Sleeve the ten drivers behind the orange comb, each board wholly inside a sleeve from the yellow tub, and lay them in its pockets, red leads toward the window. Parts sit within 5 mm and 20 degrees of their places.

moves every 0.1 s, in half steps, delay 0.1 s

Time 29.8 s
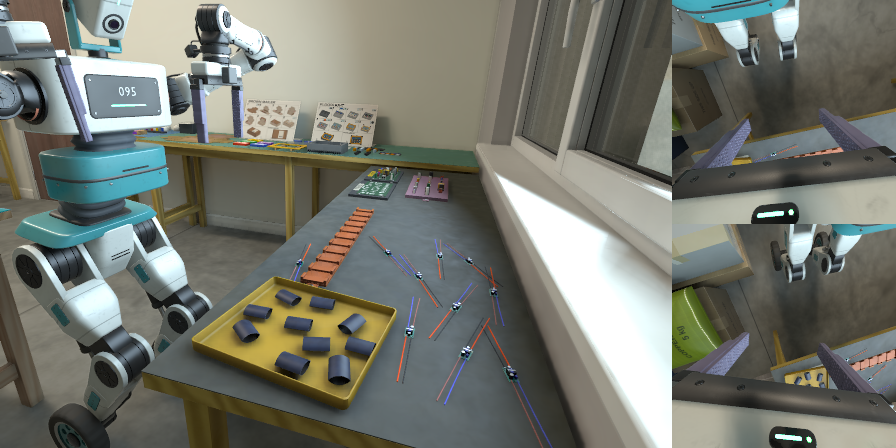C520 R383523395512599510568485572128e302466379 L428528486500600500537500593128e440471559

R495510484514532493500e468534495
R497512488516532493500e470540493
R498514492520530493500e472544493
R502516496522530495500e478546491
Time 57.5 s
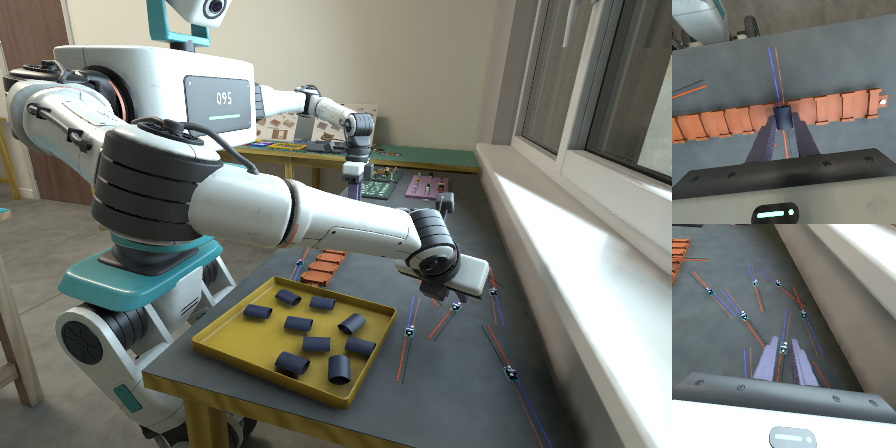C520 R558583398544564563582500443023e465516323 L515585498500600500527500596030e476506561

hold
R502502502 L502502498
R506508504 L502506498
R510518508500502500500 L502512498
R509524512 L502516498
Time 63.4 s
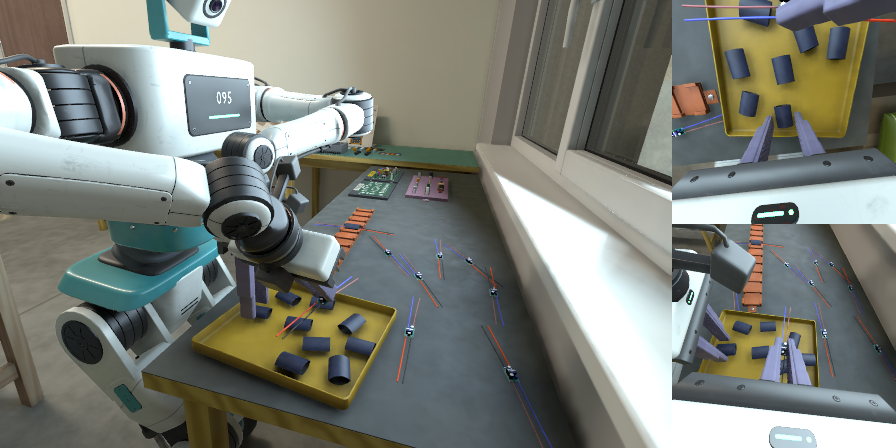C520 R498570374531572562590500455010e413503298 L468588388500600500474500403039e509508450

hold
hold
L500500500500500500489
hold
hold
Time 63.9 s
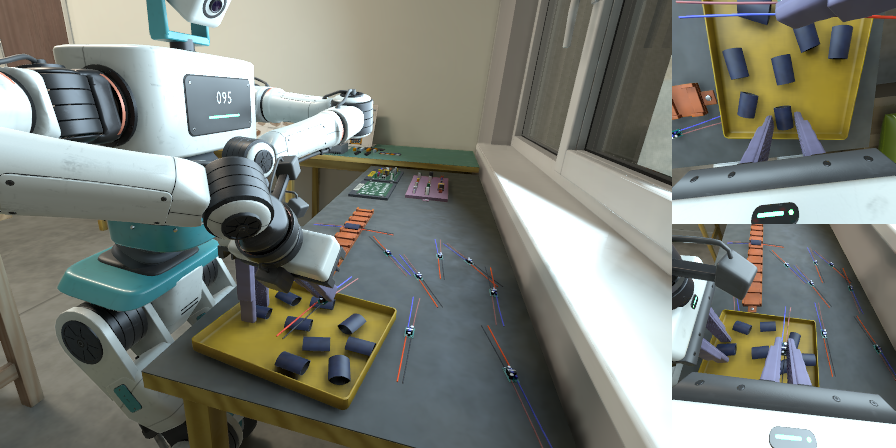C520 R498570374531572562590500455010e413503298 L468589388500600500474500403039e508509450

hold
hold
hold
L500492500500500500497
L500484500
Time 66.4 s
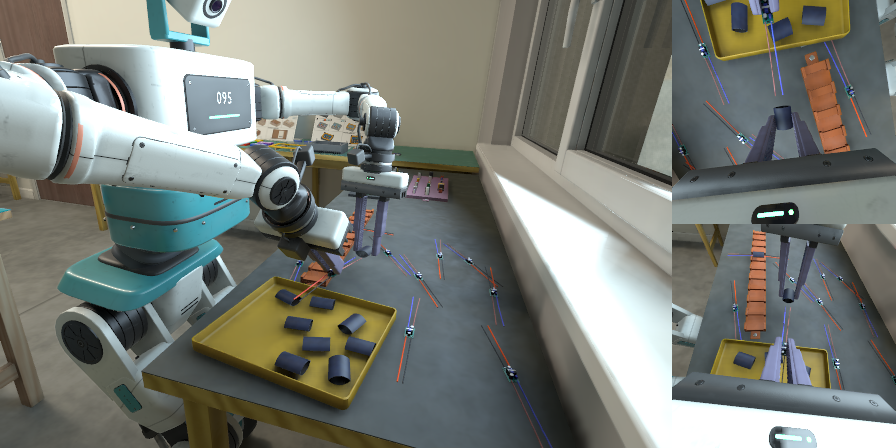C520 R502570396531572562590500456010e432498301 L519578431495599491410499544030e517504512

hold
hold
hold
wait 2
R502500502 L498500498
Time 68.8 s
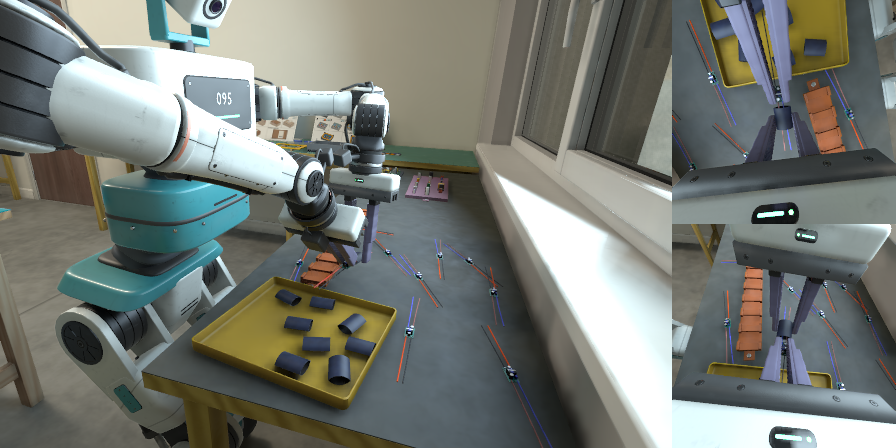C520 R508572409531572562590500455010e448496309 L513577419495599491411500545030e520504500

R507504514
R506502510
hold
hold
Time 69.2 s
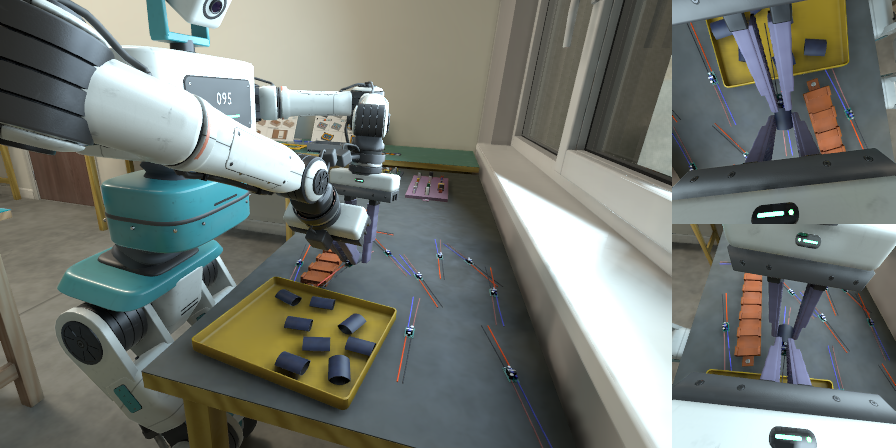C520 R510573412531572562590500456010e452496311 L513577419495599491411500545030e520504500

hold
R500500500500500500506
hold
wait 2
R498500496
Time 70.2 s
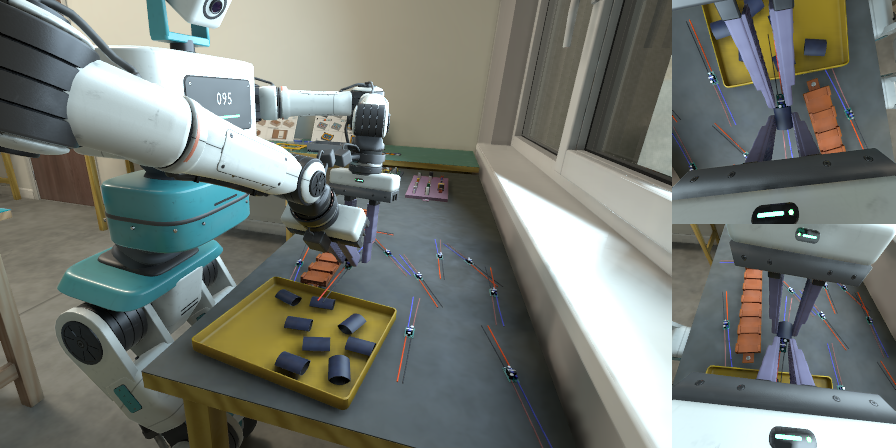C520 R508573410531572562590500455016e449497310 L513577419495599491411500545030e520504500

R489514479
R496508492
hold
hold
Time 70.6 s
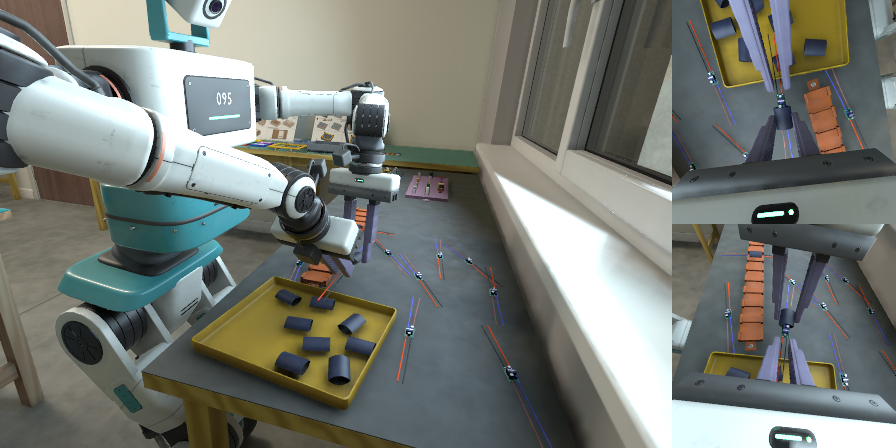C520 R506576405531572562590500456016e444499307 L513577419495599491411500545030e520504500

R500500500500500500491
hold
hold
hold
hold
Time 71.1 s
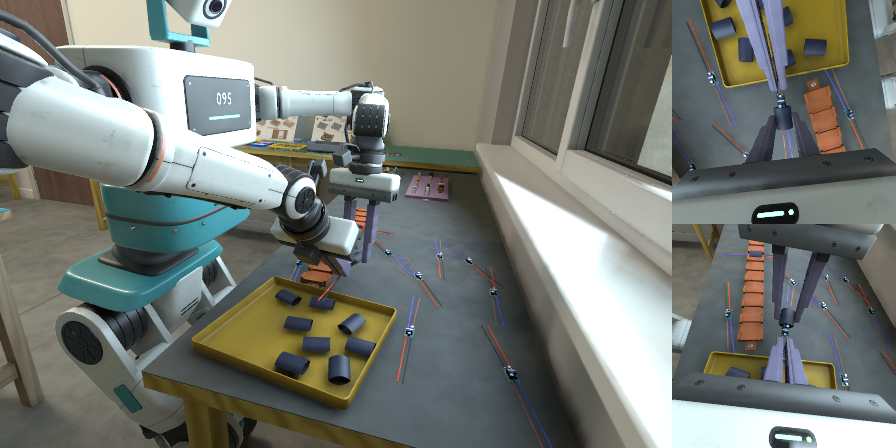C520 R506576405531572562590500456005e444499307 L513577419495599491411500545030e520504500

R502498502
R504494506
R507494514
R511494523e525488515
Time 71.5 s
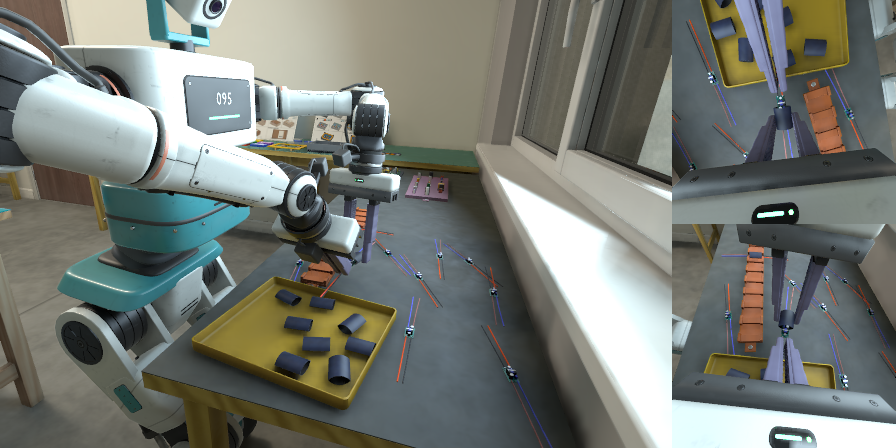C520 R506575406531572562590500456005e445499307 L513577419495599491411500545030e520504500

R513496523e527488517
R511498521
R505500514
R504500506500500500512
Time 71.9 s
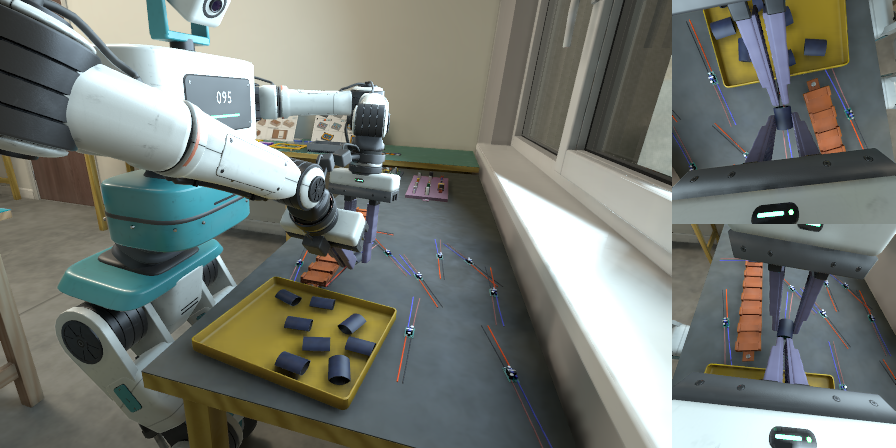C520 R509575410531572562590500456005e450497310 L513577419495599491411500545030e520503500

hold
hold
hold
hold
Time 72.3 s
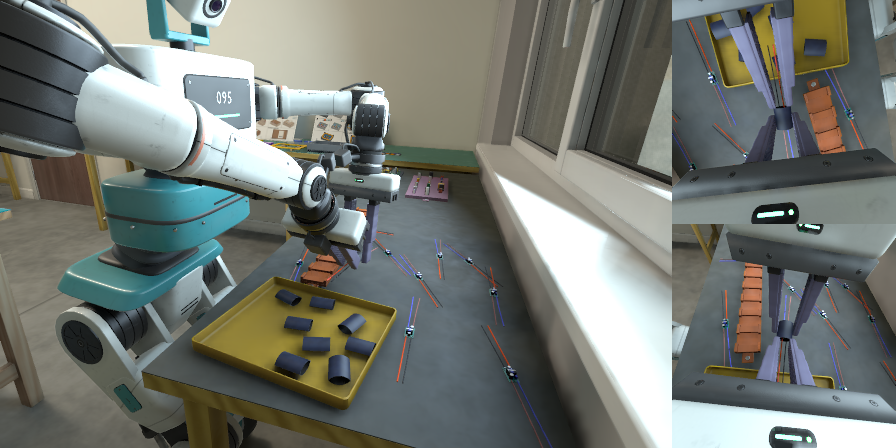C520 R509575411531572562590500456017e451497311 L513577419495599491411500545030e520504500

hold
R496490496
R493478488
R485466471 L500500506500496500500
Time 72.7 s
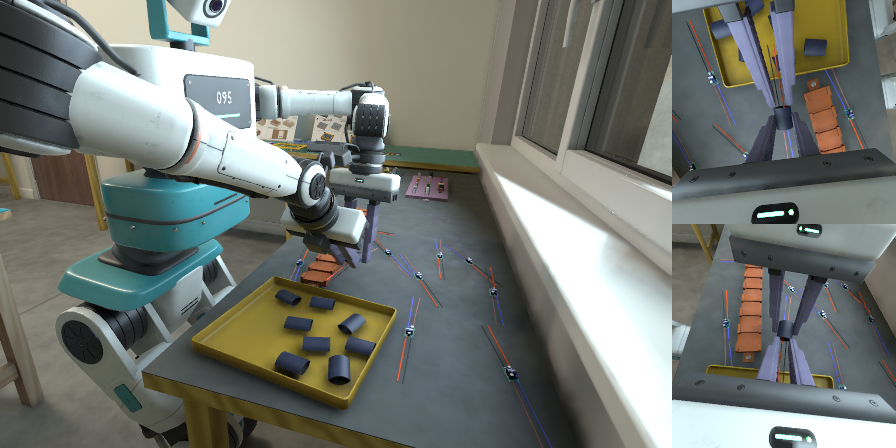C520 R509573410531572562590500456017e450496310 L513577419495599491411500545030e520504500

R478464463 L501500518500492500500
R475476473502498500500 L504500546502480500500
R470492497502492500505 L508500578502466500500
R460500536504484498500 L511500607502454500500e471488605
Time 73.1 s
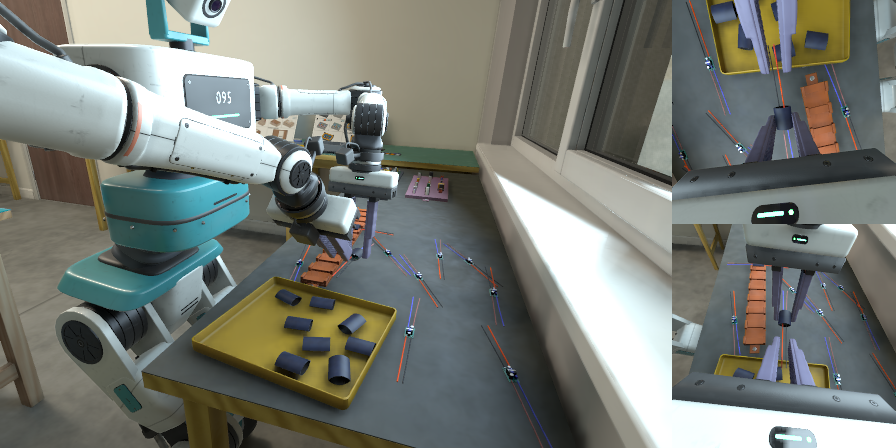C520 R504567404530572563590500457017e440495305 L513577426497600491406500534030e519503505

R449500574506478498500e531500513 L512500625504446500500
R439502597506472498500e557498529 L514500633504442500500
R437506607508470496500e570504541 L514502637506442500500
R441522601508472498500e574516547 L512500637506442500500
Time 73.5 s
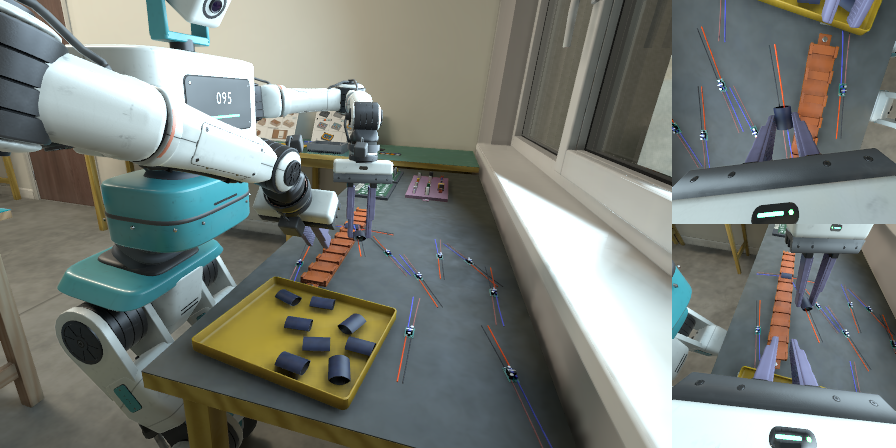C520 R492568421519568570596500474022e446496308 L516577453500600492400500494030e510502530

R450540584508476500500e566532545 L514500637506442502500
R463554558506484500500e550542538 L514500637504442502500
R478558535504490498500 L514500635504440502500
R489544518 L514500635506440502500
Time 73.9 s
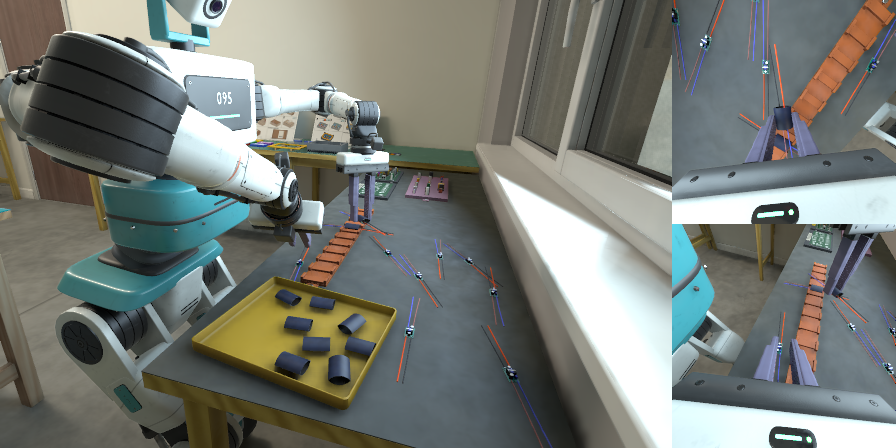C520 R482577437508565576599500489022e461502318 L519577483502600495413499451030e489503553

R496530504500498500500 L514504637506442502500
R500514500 L512508635504442502500
L512514631504444504500
L513520617504450504500
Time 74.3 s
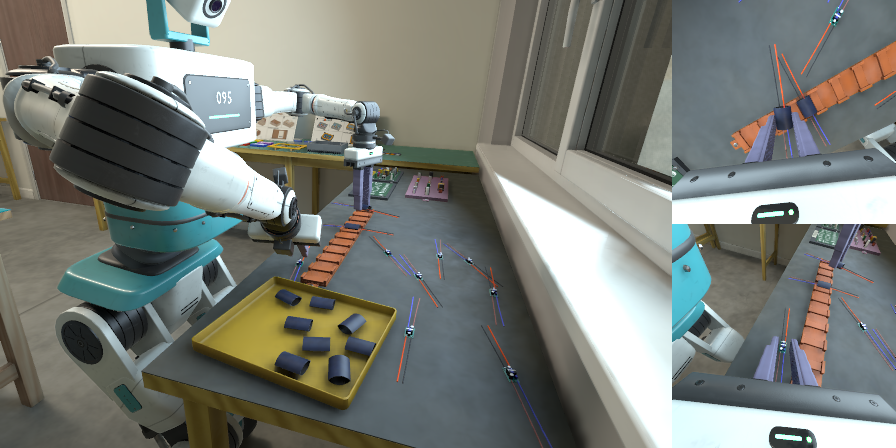C520 R481582438507564576600500491022e463508320 L522578513501600498443499418030e468506564

L511524601504458502500
L509524574502468500500
R500500500 L504520548502480500500e484506501
L503514524502490500500e494506500
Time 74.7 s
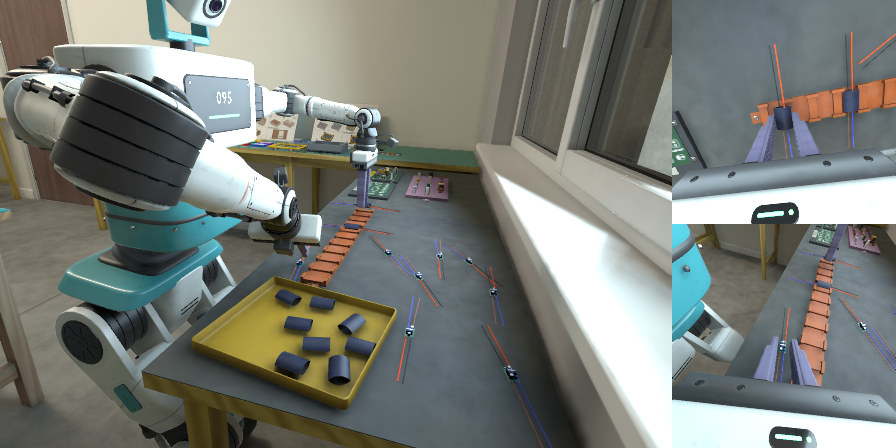C520 R482582438507564576600500491022e463508320 L523583532500600499469499405030e458506567

L502508510502496500500e498504500
L502504502
hold
hold
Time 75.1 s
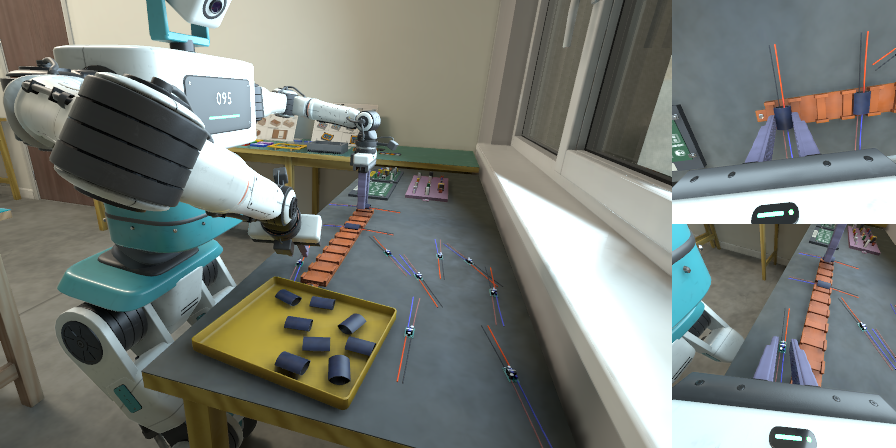C520 R482582438507564576600500491022e463508320 L524585535500600500472500404030e457507567

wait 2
R500504504 L500504500
R502508510 L500506500
R501518516500502500500 L500512500
R501524518 L500516500
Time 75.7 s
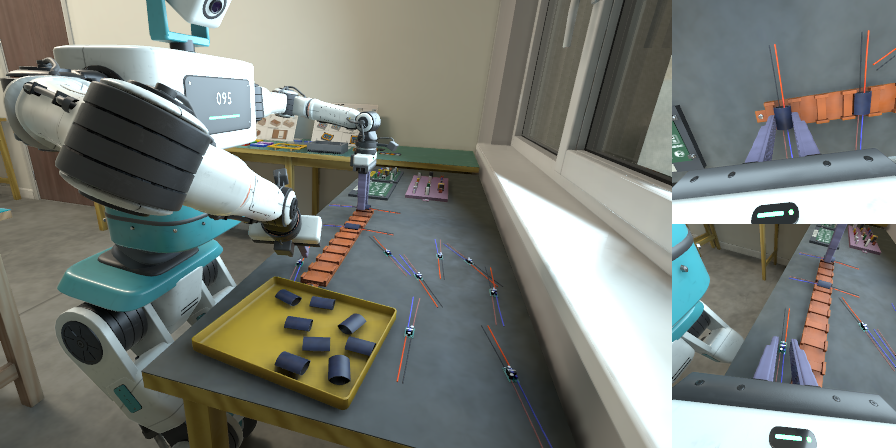C520 R482583439507564576600500491022e463509321 L524585534500600500472500404030e457507567

R501522514 L500516500
R502518506 L502512502
L502506500
R500504500
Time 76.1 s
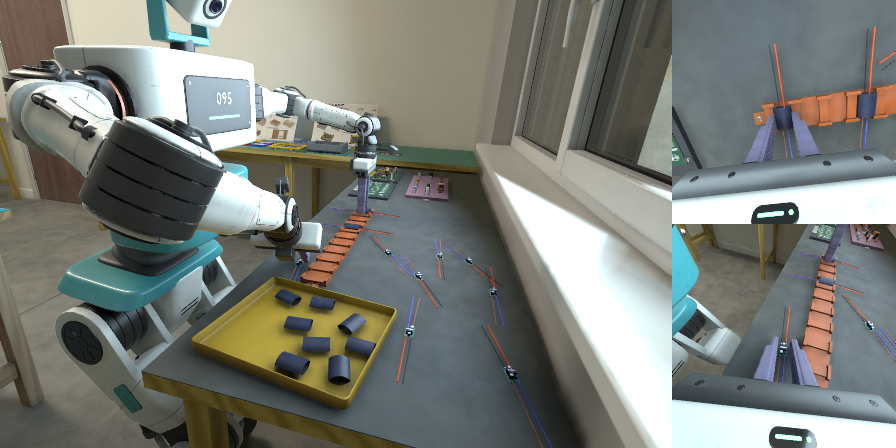C520 R482588442508564576599500490022e464516323 L524589535500600500472500404030e458507567

hold
hold
R500500500500500500487 L500500500500500500506
hold
hold
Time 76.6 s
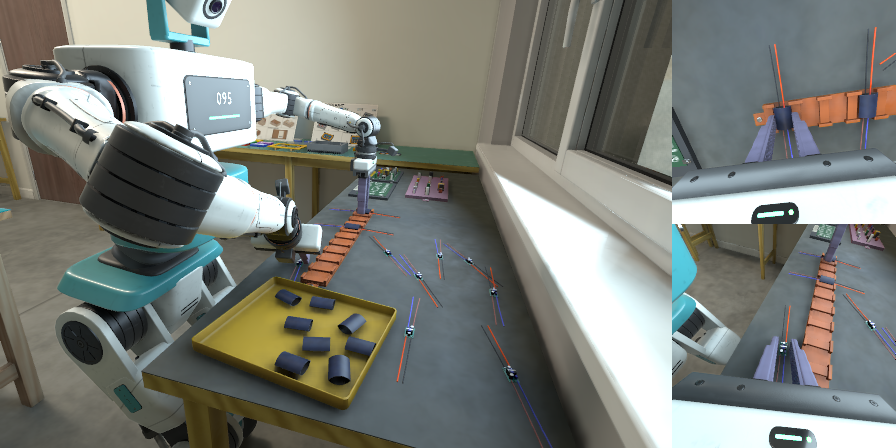C520 R482589442508564576599500490022e464516323 L524589534500600500472500404030e458507567

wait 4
R500500500500500500497
hold
hold
R500498500 L500494500
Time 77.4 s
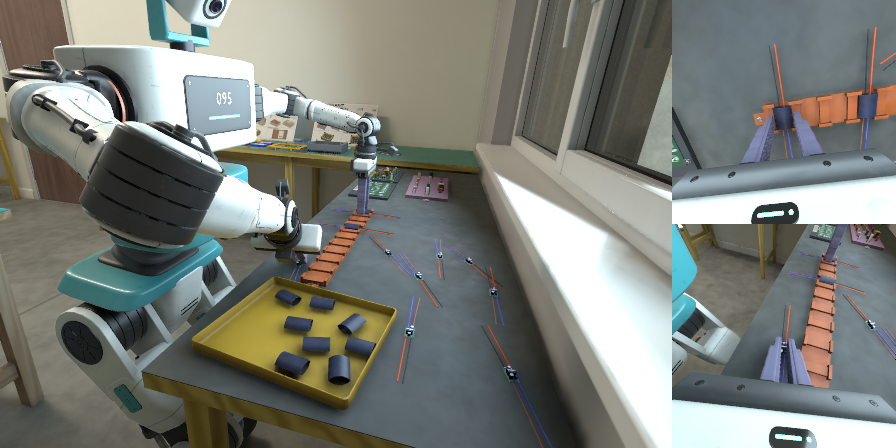C520 R482589442508564576599500490011e464516323 L524589534500600500472500404036e458507567

R500496502 L500486500
R502496510 L500474500
R503496518 L498468496500502500500
R503494520 L495472478500512500500
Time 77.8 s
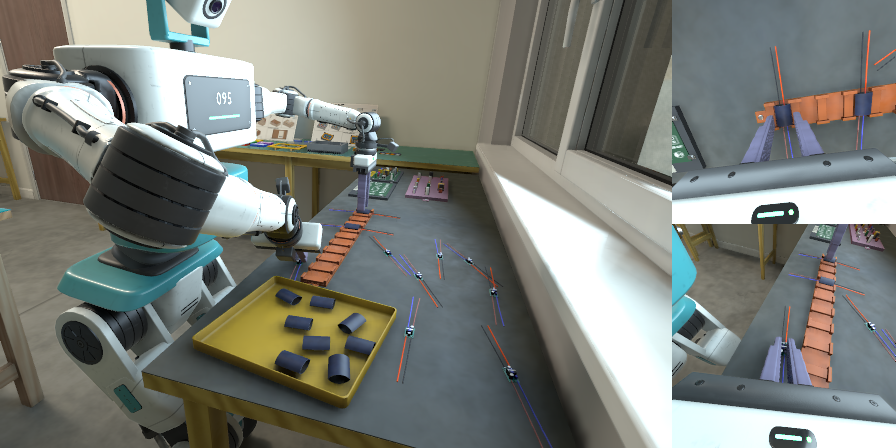C520 R482588444508565576599500490011e465517323 L524585534500600500472500404036e457507567

R501490518 L490480455500526500500
R502472510e508484506 L484488421500544500500
R500452504e506462500 L475496395500560500500
R500438498e500452494 L472500379500570500500
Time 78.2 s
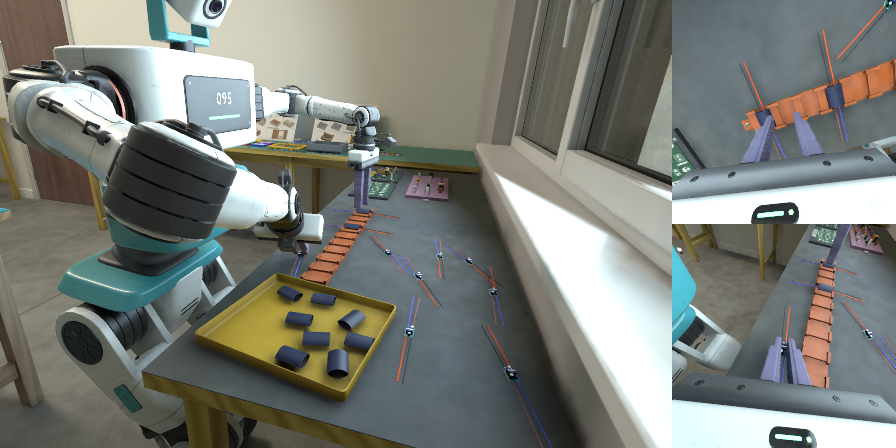C520 R483583447508565576599500490011e467516325 L521581521500600500448500414036e460507566

R503434488500502500500e493446488 L470502370500574502500
R512448462500504500500 L470502366498574502500
R519466435498506500500 L470500366498574502500
R526484405498510502500 L468498366498574500500
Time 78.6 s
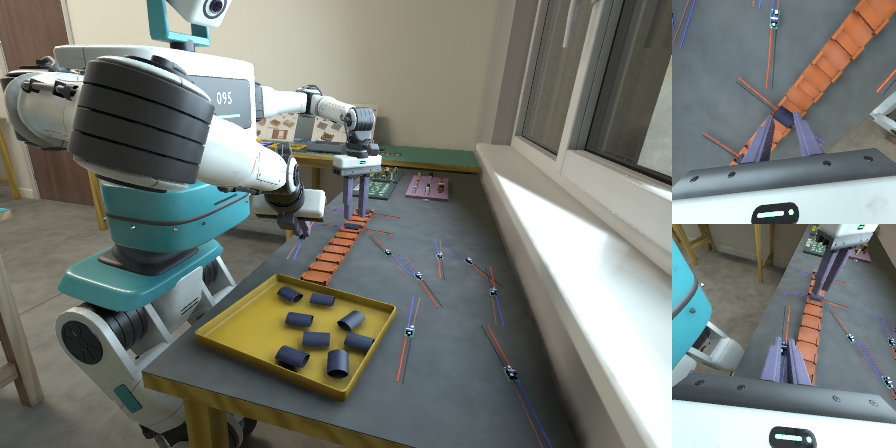C520 R484571441510565575599500487011e464505321 L515581493500600500411500455036e477506560

R533494383496514502500 L468500366498574500500
R536500372496514502500 L470500366498574500500
R536502370496514500500 L470500366498576502500
R536502370496514500500e441512469 L470500366498576502500e586476368
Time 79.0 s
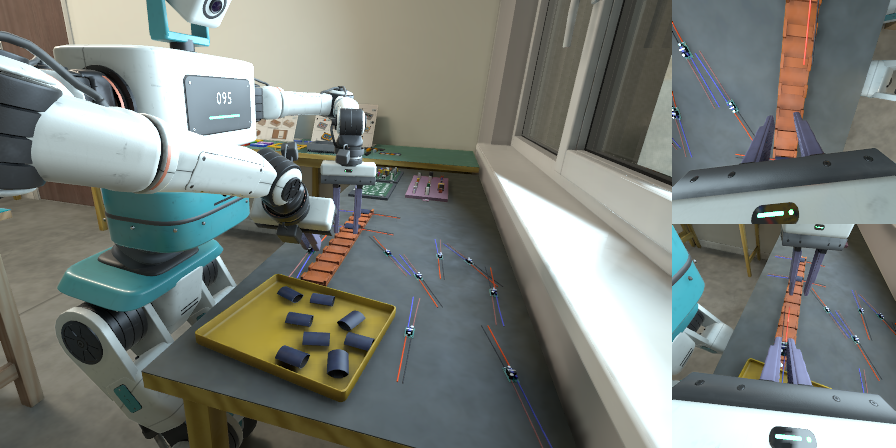C520 R491570415517567572597500477011e445502307 L508581464500600501401500511036e501506541

R536500370494514502500e415506470 L470500366498574500500e571474357
R538500370496514500500e421512478 L472500369498574500500e553490356
R536502370496514502500 L470502366498574500503
R536500374496514502500 L470504366498574500500
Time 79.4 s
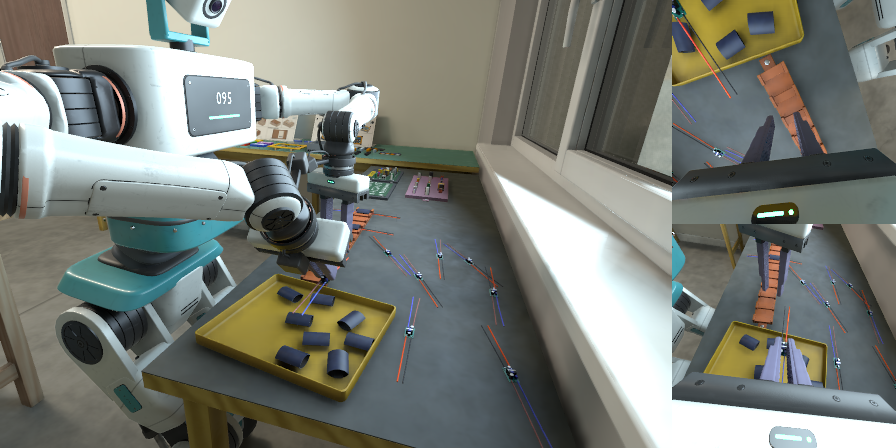C520 R500570386524569568594500467011e425505299 L501581434500600501423499563036e518503510

R536500379494514502500 L470506366498576500500
R531502397496512502500 L470504366498576500500
R524500417496510502500 L470504368498574500500
R517502443496508500500 L474506377498568500500
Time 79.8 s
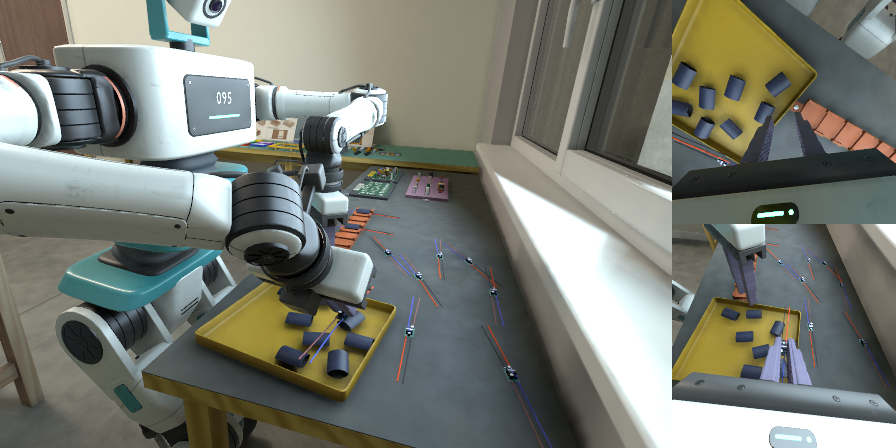C520 R506570362529571564591501458011e417506298 L494582405500600501470499595039e519505479

R512500466 L477506389498562500500
R505500486 L482504411498550500500
R502500496 L489502433496536500500
L496500460496522500500
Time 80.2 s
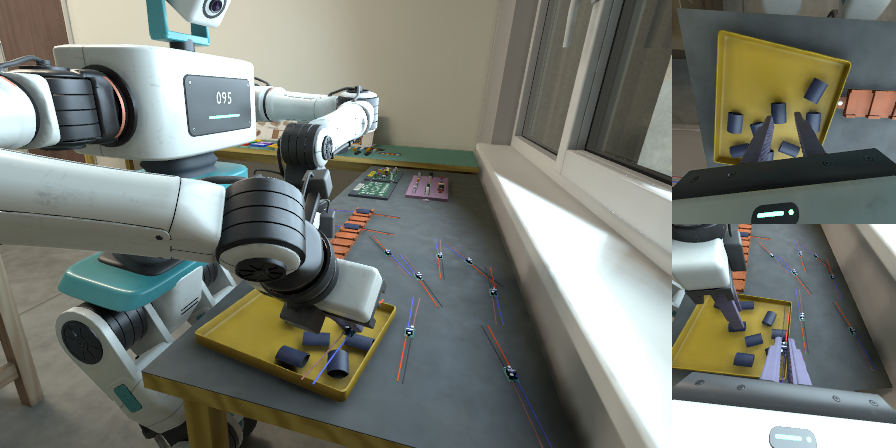C520 R508570355531572562590500456011e416506298 L489583383500600501512499599039e512507455

L499500482498510500500
L500500494
L500500498
hold
hold
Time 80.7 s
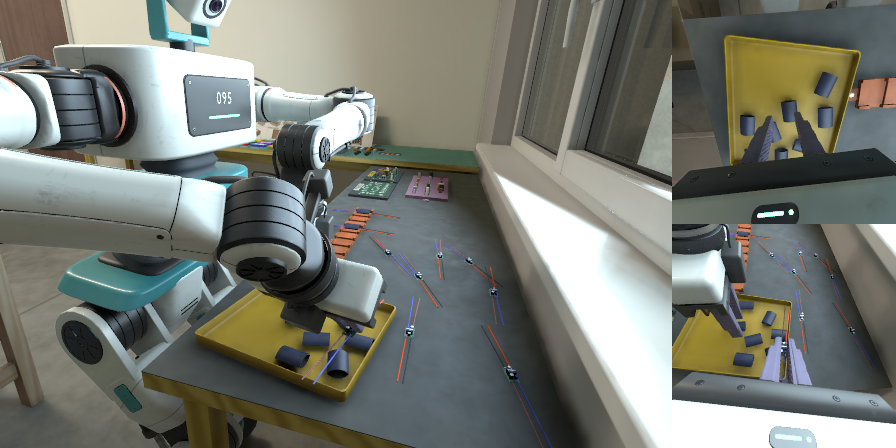C520 R508570355531572562590500456011e416506298 L489583379500600500520500598039e509507451

hold
R500500502 L500500504500502500500
R500500506 L500500508
R501500516 L501500514
R505500528 L501500516500502500500
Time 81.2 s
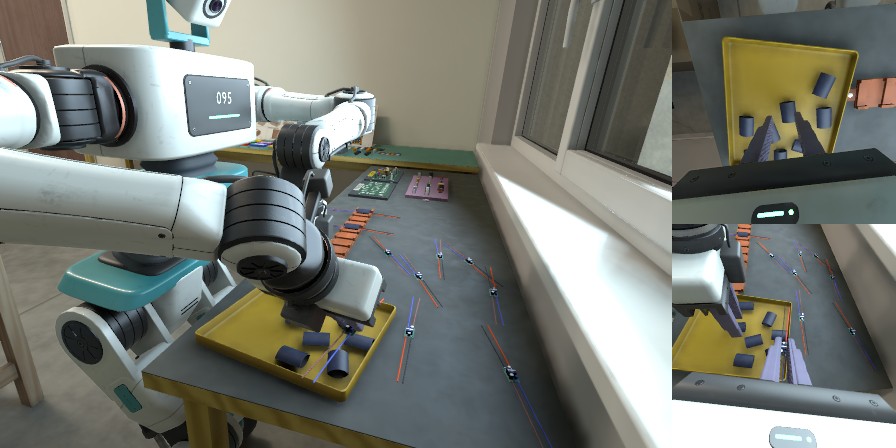C520 R509570356531572562590500456011e416506298 L489583380500600500521500598039e510507452

R505500532e514492501 L501500512
R503500528 L500500506
R501500516
R502502506
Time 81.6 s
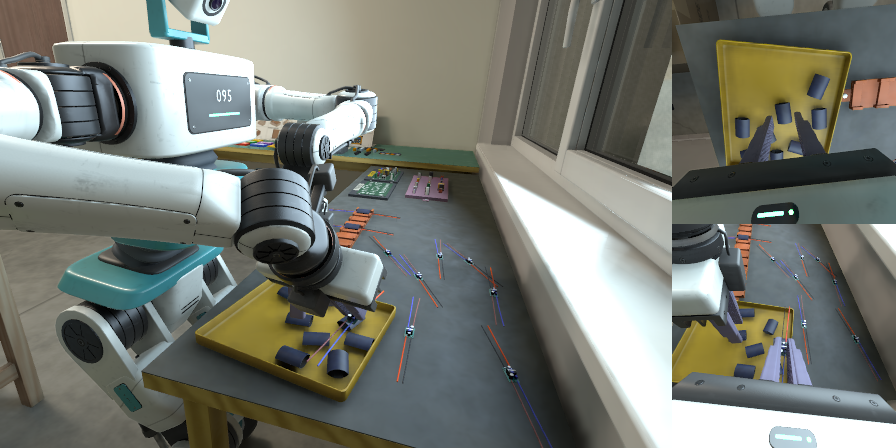C520 R509570363531572562590500456011e418505298 L489583383500600500521500598039e511507454

hold
hold
hold
L500504500
L500510500
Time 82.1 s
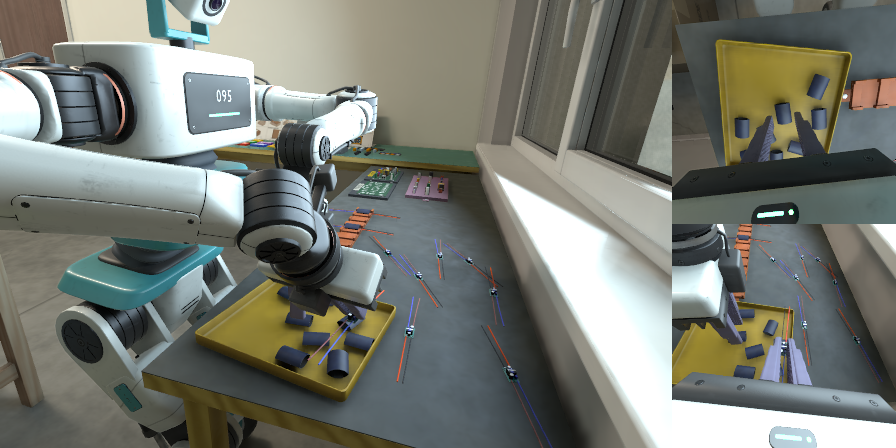C520 R510570363531572562590500456011e419505298 L489583383500600500521500598039e511507454

L500518500
L500524500
L500522500
L500516500
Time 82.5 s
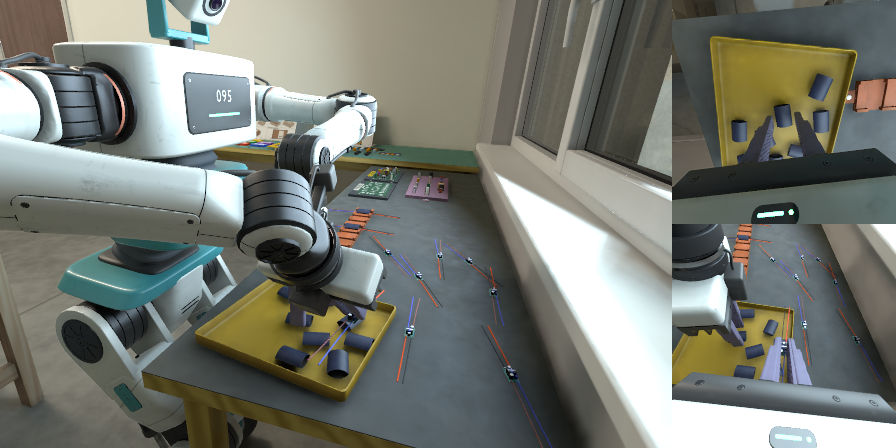C520 R510570363531572562590500456011e419505298 L489588383500600500521500598039e511509454

L500510500
hold
hold
L500500500500500500489
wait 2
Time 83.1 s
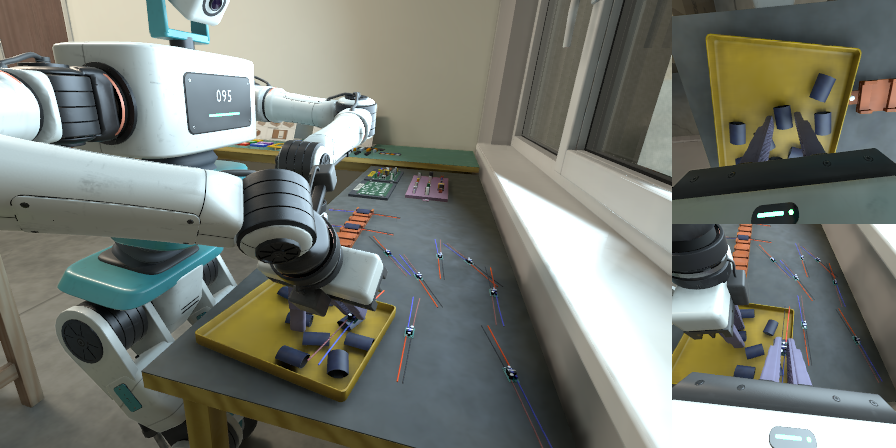C520 R510570363531572562590500456011e419505298 L489589383500600500521500598039e510510454

hold
hold
hold
L500494500500500498497
L500484500
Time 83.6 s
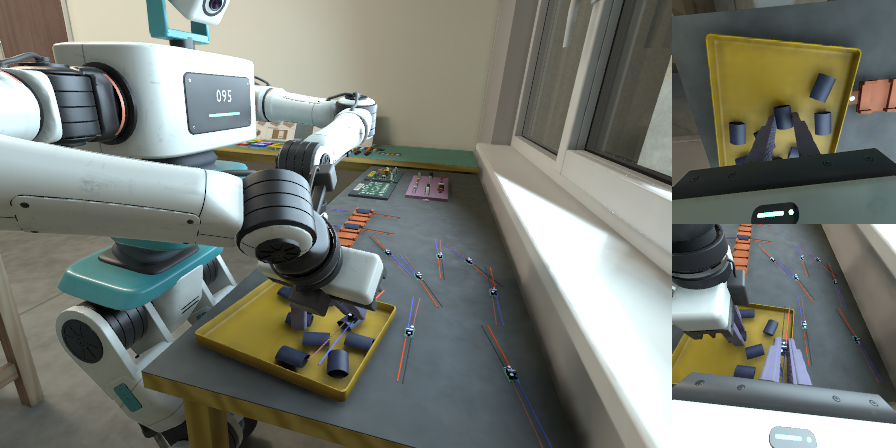C520 R510570363531572562590500456011e419505298 L489589383500600500521500598030e510510454

L498468500
L502456502500498502500
L509456514500490502500
L519466531500476502500
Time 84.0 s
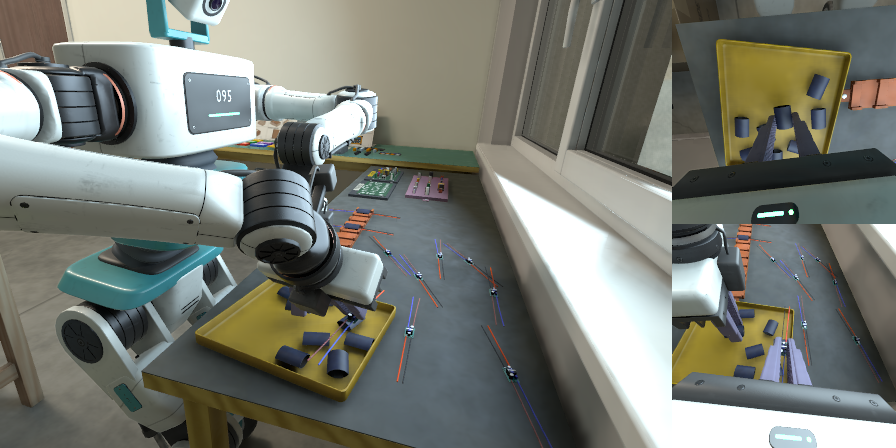C520 R509570363531572562590500456011e419505298 L489582383500600500520500598030e511507454

L535480556500456504500
R500500502 L552494580502436506500
R498500508 L562500599500424506500
R495500520 L565500607500418506500
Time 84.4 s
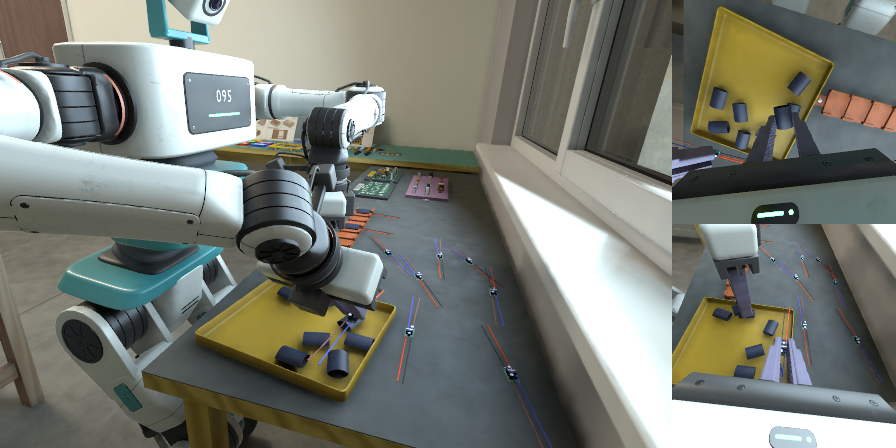C520 R509570363531572562590500456011e419505298 L498578397497600499481500598030e517504467

R488498549 L565500607498416508500
R482500581 L563500601498418506500
R477500603 L556500591498428504500
R475500609e544482510 L549500574498440504500
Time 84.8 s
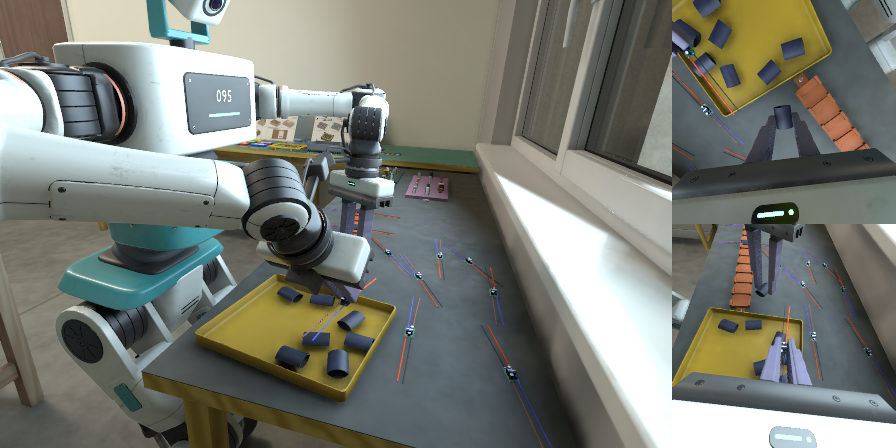C520 R506570376531572562590500456011e421505298 L512578420495600494428500569030e520505496

R478500595 L536500554498458502500
R483500571 L520500535500474502500e490494538
R488500543 L509500516500486500500
R495500520 L504500504
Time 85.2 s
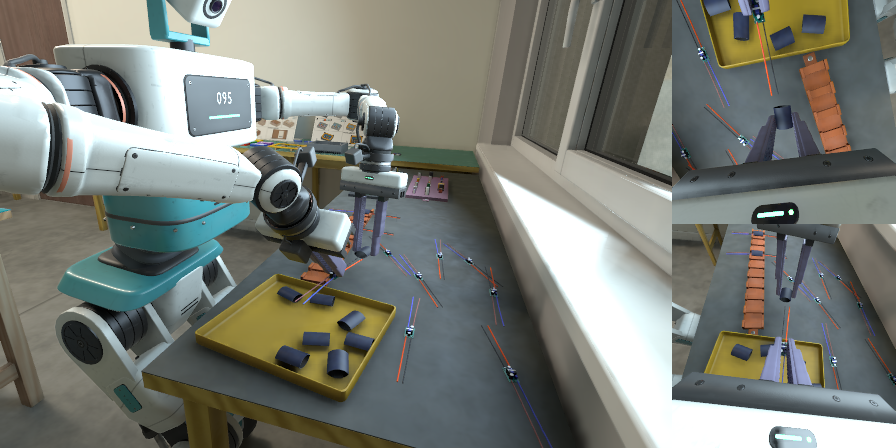C520 R502570395531572562590499456011e430501301 L519578431495599490411500545030e517505511

R500500508 L502500500
R500500502
hold
hold
hold
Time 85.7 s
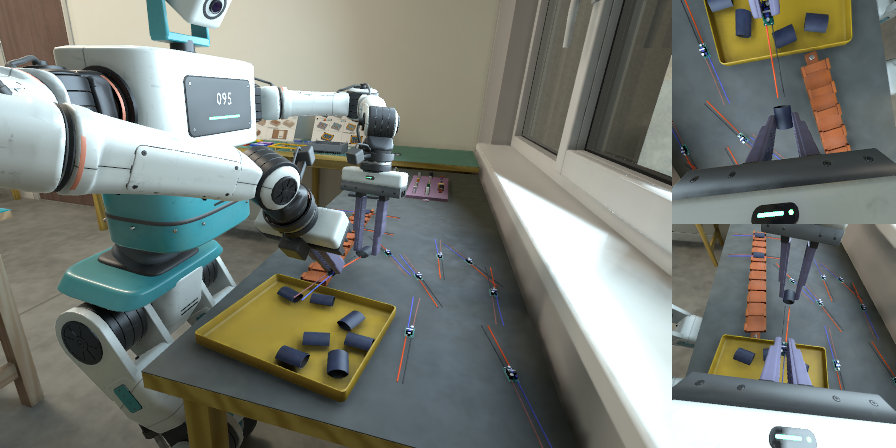C520 R502570397531572562590500456011e432501301 L519578431495599490411500545030e517505512

R502500500
R504500502500500502500 L498500498
R508500510 L494498490
R511500519498500500500 L491498480
R515502529e539484516 L485496469
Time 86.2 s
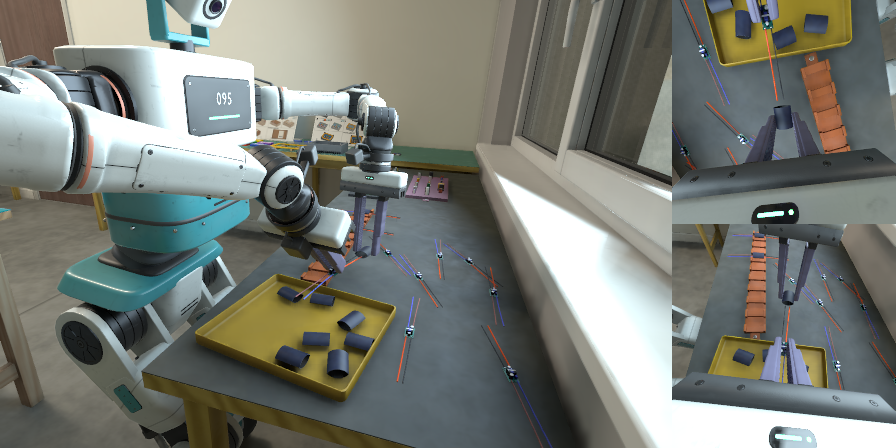C520 R503570397530572562590500456011e433501302 L518578430495599490411500545030e517504511

R516506535e545488520 L482494463
R516508537 L482494463
R515508533 L483496467
R511504525 L487496475
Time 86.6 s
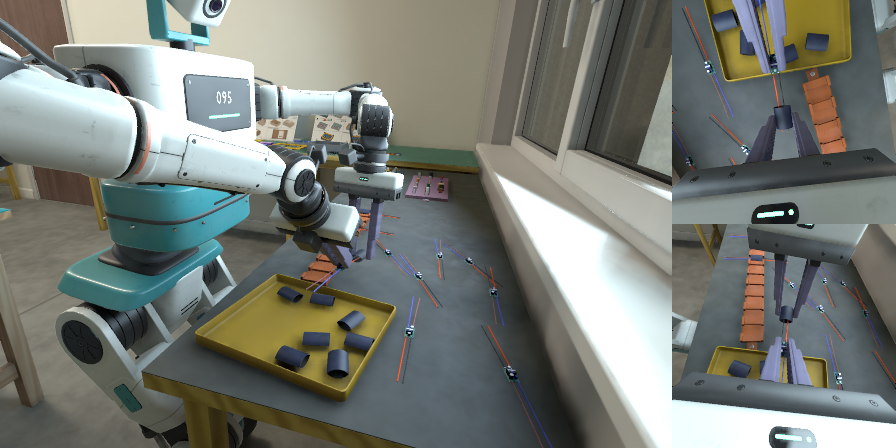C520 R506571405530573561590500456011e443499306 L515577423495599491411500545030e519504504

R507504516 L493498484
R504502508 L496498492
hold
hold
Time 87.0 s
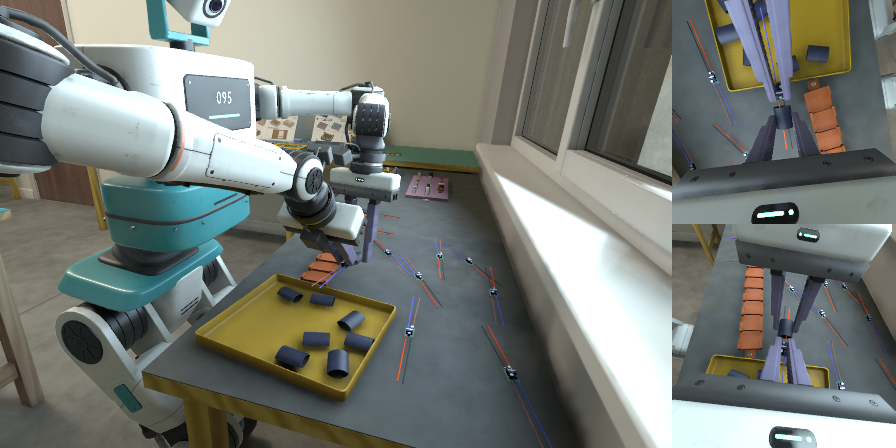C520 R508572409531573561590500456011e447499308 L513576419495599491411500545030e520504500

hold
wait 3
R502500504
R504502506
R507504512
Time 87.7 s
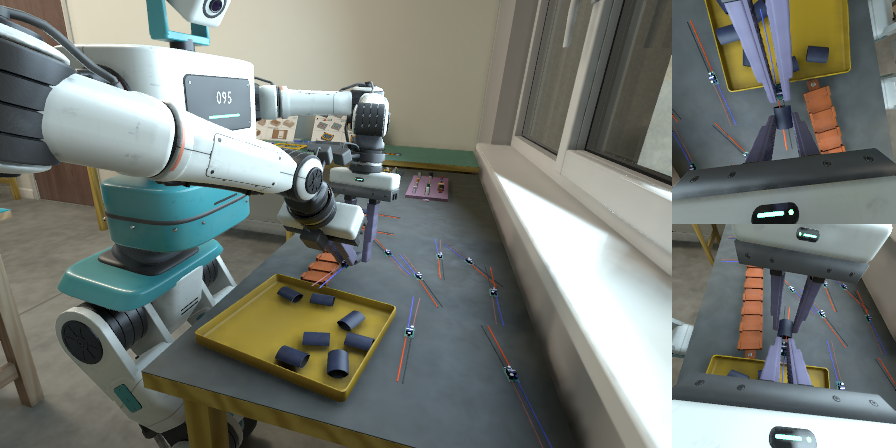C520 R508572409531573561590500456011e447499308 L513576419495599490411500545030e520504500

R509504516
R507504516
R506502510
hold
